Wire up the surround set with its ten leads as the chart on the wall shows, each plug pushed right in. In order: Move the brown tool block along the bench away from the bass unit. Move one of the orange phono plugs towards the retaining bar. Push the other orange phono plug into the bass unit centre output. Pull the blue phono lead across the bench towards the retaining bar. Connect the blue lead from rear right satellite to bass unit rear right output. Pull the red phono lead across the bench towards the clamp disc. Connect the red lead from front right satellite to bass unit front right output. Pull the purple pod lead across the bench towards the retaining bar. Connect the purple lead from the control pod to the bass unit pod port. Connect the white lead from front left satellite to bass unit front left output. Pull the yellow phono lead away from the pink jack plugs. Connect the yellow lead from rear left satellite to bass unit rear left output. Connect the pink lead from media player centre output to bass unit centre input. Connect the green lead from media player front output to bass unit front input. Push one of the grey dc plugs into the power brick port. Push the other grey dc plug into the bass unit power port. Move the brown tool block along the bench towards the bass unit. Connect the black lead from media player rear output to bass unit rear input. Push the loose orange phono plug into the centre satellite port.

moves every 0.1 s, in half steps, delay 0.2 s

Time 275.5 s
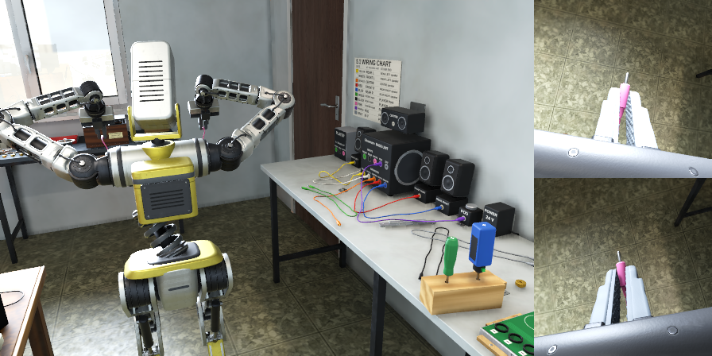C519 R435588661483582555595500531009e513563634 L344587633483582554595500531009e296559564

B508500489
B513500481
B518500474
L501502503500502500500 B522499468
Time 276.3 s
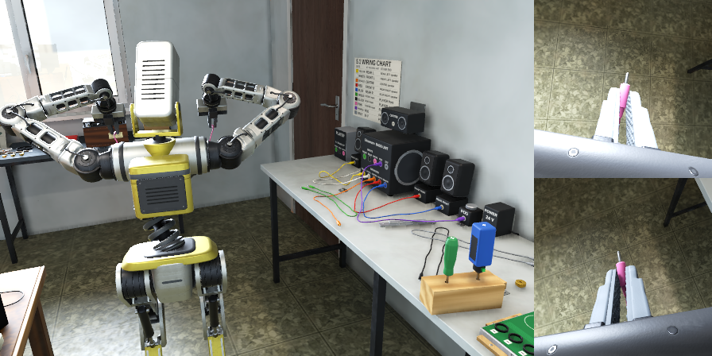C519 R445588671489582556598500519009e519563634 L351587653490582556598500518009e295560586

B542498440
R500500500 B545497435
B548497430
R503500499499502502500 B550497427
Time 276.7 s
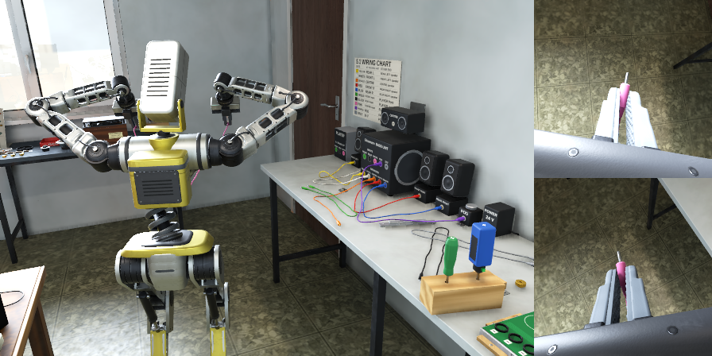C519 R460588681499582557600500501009e526563632 L365587681500582557600500501009e298559622

L502500501 B552496424
B554496422
B556496419
B557496418
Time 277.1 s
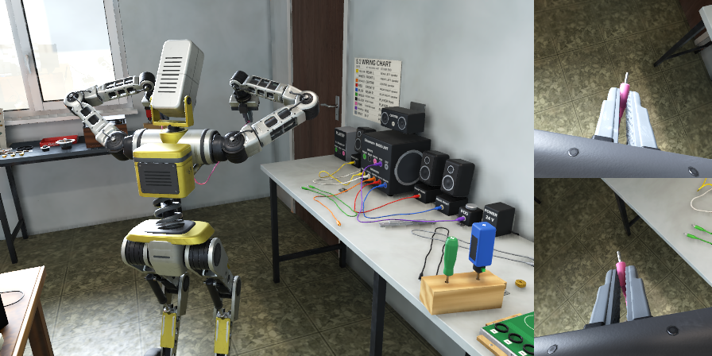C519 R483588690512582556597500478009e536563627 L390587711513582556598500478009e311559669

B558495417
B558495417
B557495417
B556496417
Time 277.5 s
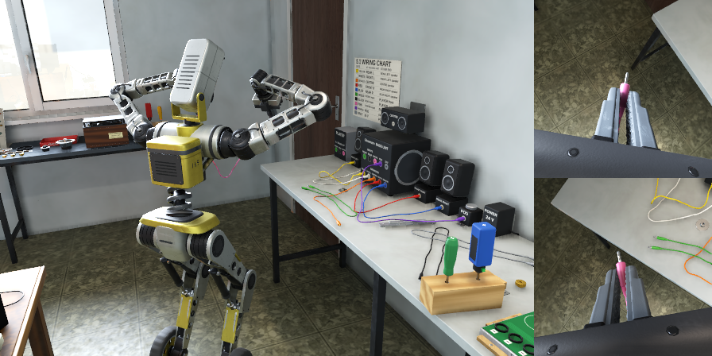C519 R510588694526582551589500454009e546563620 L426587738526582550589500454009e338559717

B555496419
B554496421
B553496424
B551497427
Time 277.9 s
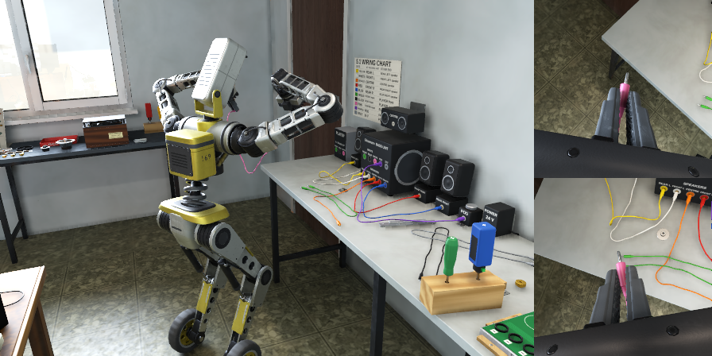C519 R537588691538582543575500433009e553563610 L466587755538582542575500433009e376559756

B548497431
B545497435
B542498439
B538498444
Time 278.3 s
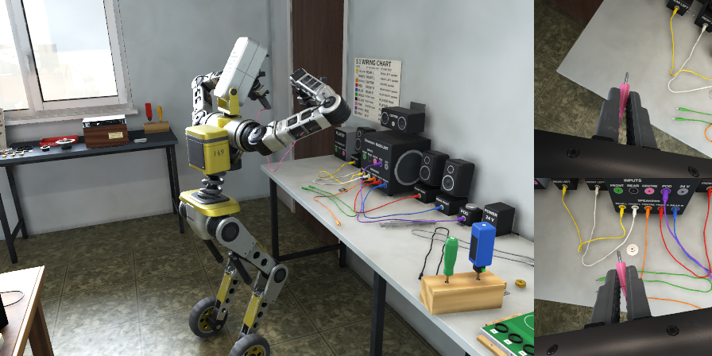C519 R560588683546582533558500419009e557563601 L504587761546582533558500419009e418559782

B534498450
B530499456
B527499461
R499500502 L497500501 B522499468
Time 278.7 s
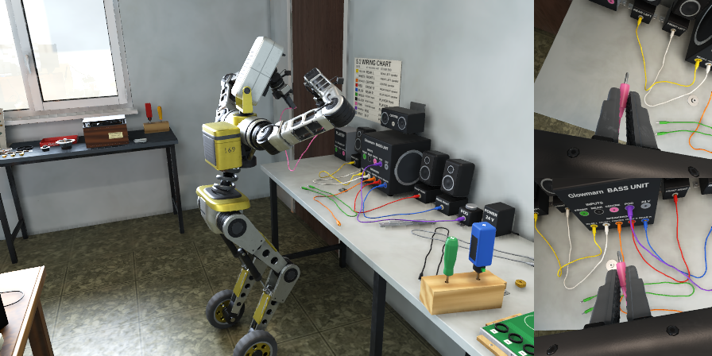C519 R575588674551582525544501410009e559563593 L533587759551582525544500410009e453559796

B518500475
R499498502 L497498501 B513500481
B508500488
L497500501
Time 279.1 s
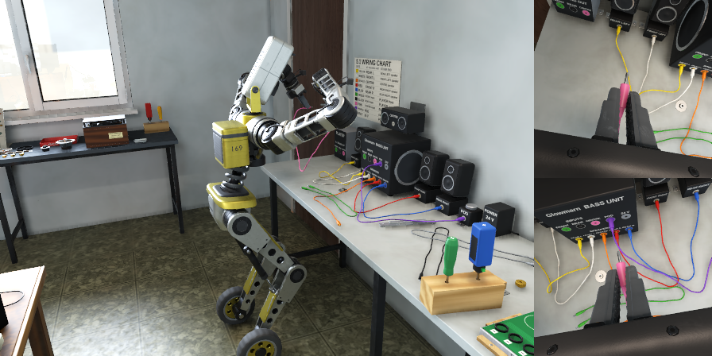C519 R583588668553582521535501406009e560563588 L549587757553582520535500406009e475559801

hold
R497500501498498499500
hold
R500500500500500500500
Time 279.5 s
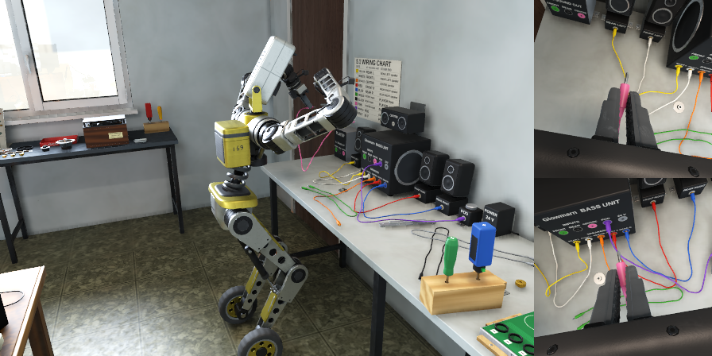C519 R584588667554582520534500406009e560563587 L551587756554582519534500406009e479560801

R500500500
hold
hold
hold
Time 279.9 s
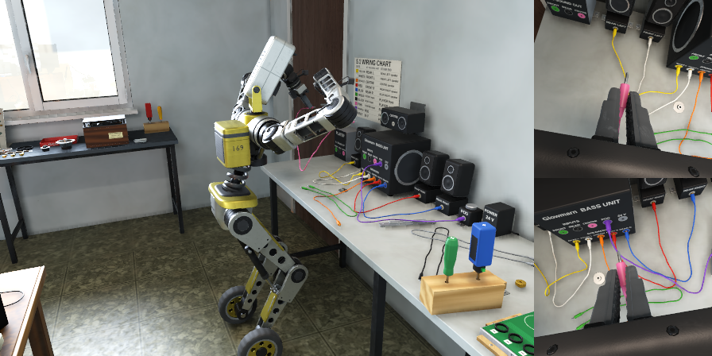C519 R584588667554582520535500406009e560563587 L551587756554582519534500406009e479560801

hold
R510502524 L521500536
R523506548 L541500575
R528514558 L551504591
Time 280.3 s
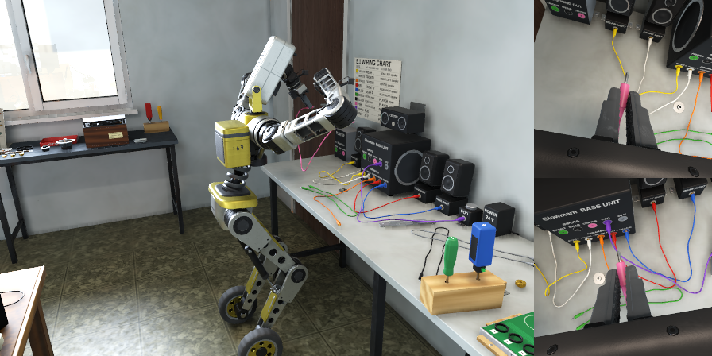C519 R584588667554582520534500406009e560563587 L551587757554582519534500406009e479560801

R527518553 L549504587
R527526545 L547512584
R526534543 L548522582
R524540536 L547540576e500520507
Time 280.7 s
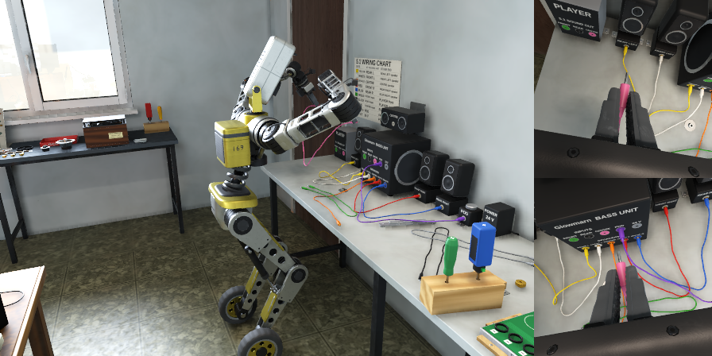C519 R590591679553582519534500406009e565560597 L562588776553582519534499406009e478567805

R521548529 L544554567
R519552525500502500500 L540566555
R520554524e515512520 L536580547
R520554521 L530586538501502498500
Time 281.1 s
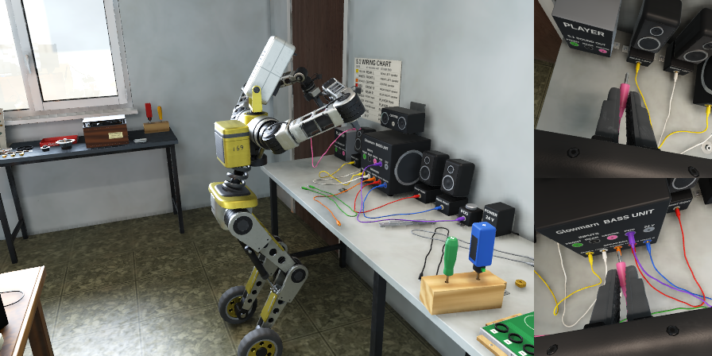C519 R595601687554582519534500406009e570562604 L572598792553582519534500406009e478572807

R517556517 L527588528
R517558514 L526590525
R517558514 L525592527
R515558513 L525592527e519520501
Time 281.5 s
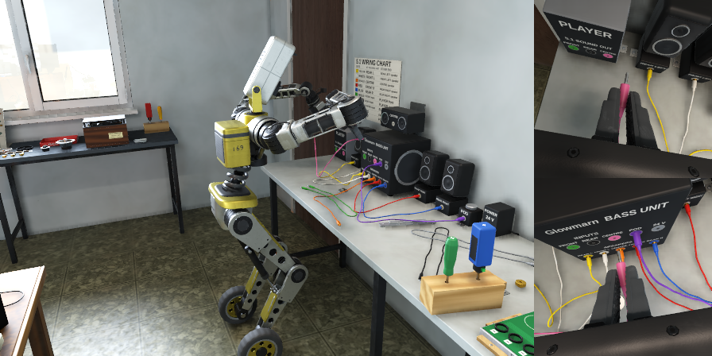C519 R599613691554582519534500406009e574566608 L579617800554582519533500406009e480578808

R514558515 L526592525
R517558514 L526590525
R517558514 L525592527
R514552515e510520517 L525590527
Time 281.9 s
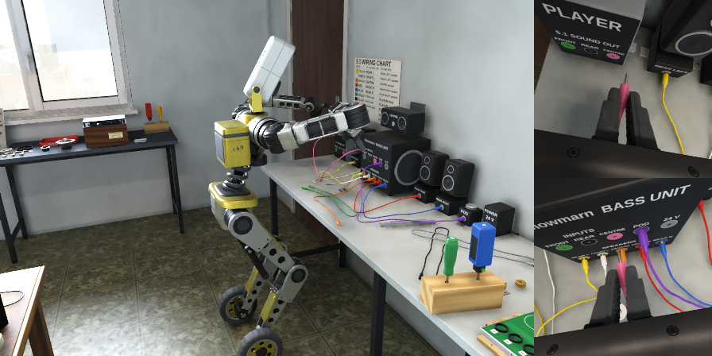C519 R603626694554582519534500406009e577572612 L585637806554582519533500406009e484584809

R514548512e508516520 L525588527
R512542511 L521578522
R509538508 L517560517
R507520505 L508532510
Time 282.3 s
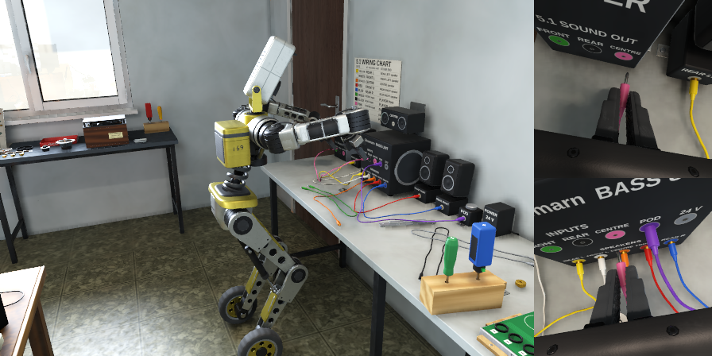C519 R606638697554582519533499406009e579577616 L590657812554582519533500406009e491591808

R502506501 L502510504
hold
hold
R500500500500502500500
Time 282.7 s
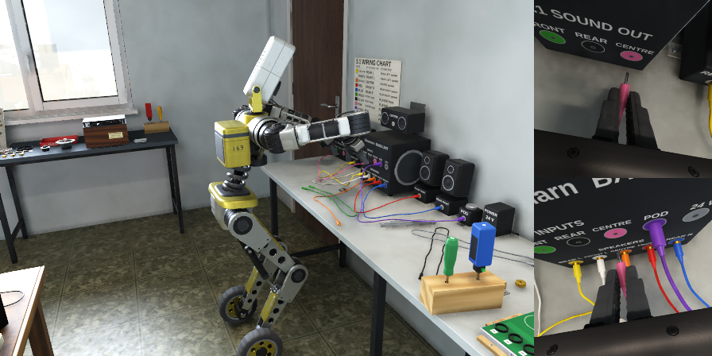C519 R607641698554582519534500406009e580580618 L592663814554582519533500406009e494594807

hold
hold
hold
hold
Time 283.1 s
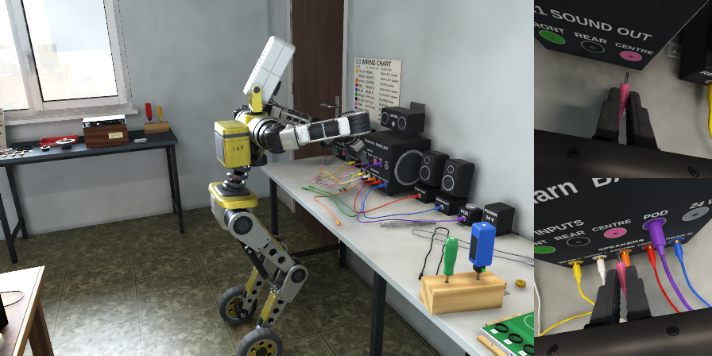C519 R607642698554582518533500406009e580580618 L592663813554582519533500406009e494594807

hold
R512498504 L510500502
R523498506 L520502506
R521500508 L520502506e522498493
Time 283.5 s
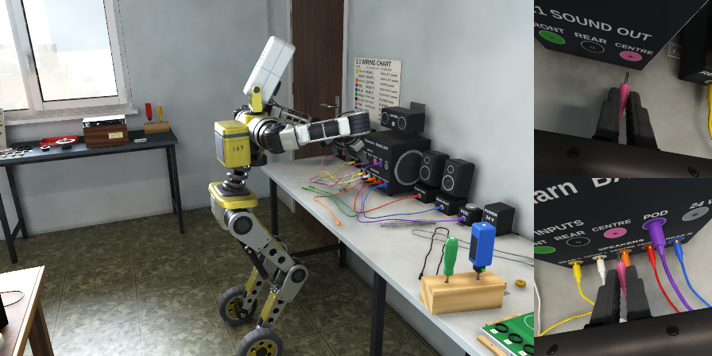C519 R607641698554582518533500406009e580580618 L592663814554582519533500406009e494594807

R515500506 L515502506e516498494
R512500504 L512500504e512500496
R510500502 L508502503e508502498
R508498503 L508498503e506500499
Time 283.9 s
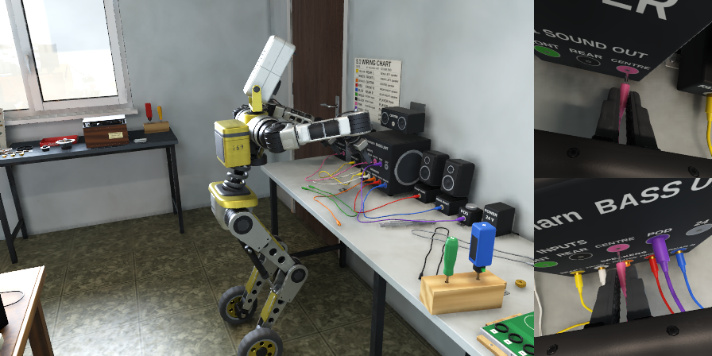C519 R612641700554582518533500406009e581580619 L596664815554582519533500406009e498594805

R508498503 L506498502e506500499
L504500501e503500499
Le502500501
hold
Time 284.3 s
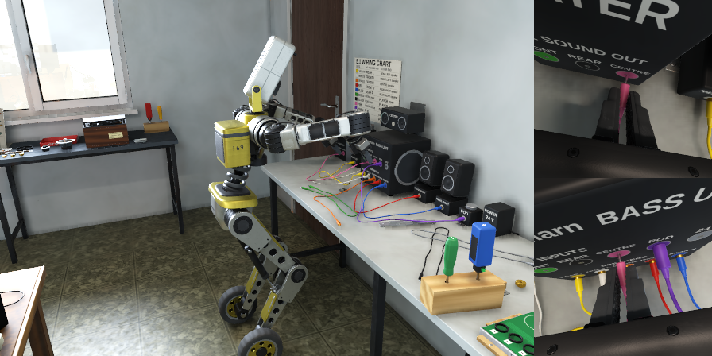C519 R613641700554582518533500406009e581580620 L597664815554582519533500406009e500594805

hold
R508500503 L508500503
R515500506 L514500505
R520500506 L518500505
R520500506 L520500506
R523500509 L523500509
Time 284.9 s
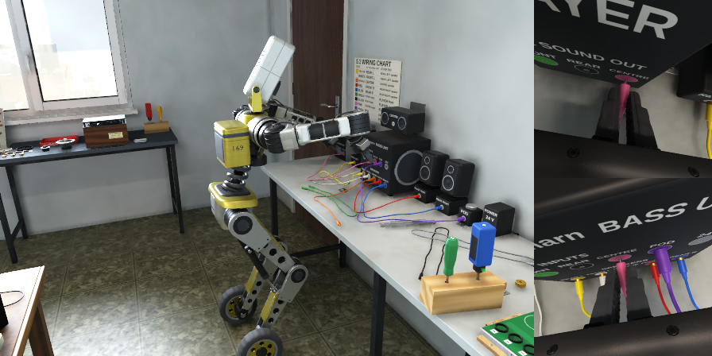C519 R614641700553583518533500406009e581580620 L599664816554582519533500406009e501595804

R525500510502500497500 L526500508
R521500508
R520500506
R512500504 L510500502
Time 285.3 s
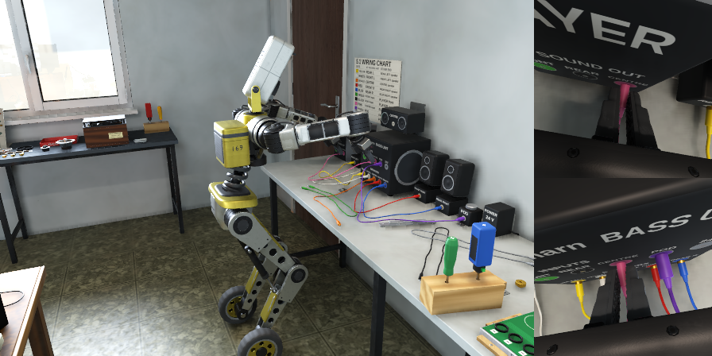C519 R615641701553583518533500406009e581581621 L600664816552583519533500406009e503595803

R506500502502500497517 L504500501501502496517
R504500501 L503500499
L503498499501500498500
hold
